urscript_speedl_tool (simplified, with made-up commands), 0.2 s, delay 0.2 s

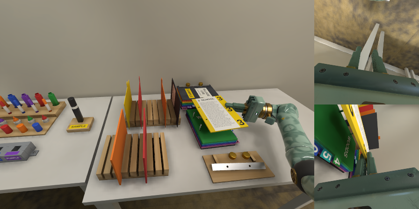R 316 377 482, -95 6 29, -6 -100 -1, 5. L -190 675 84, 18 96 24, -97 21 -13, 28. Base. Head -12 37. Camera 1336, 0 61 80, 100 0 0

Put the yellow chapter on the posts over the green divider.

right: speedl(in_tool([0.000, -0.002, -0.002, 0.00, 0.00, 0.00]), a=5)
right: rq_move(255)
left: speedl(in_tool([0.000, 0.000, 0.000, 0.00, 0.00, 0.00]), a=5)
left: rq_move(189)
set_base([0.000, 0.000, 0.00])
set_head([0.00, 0.00])
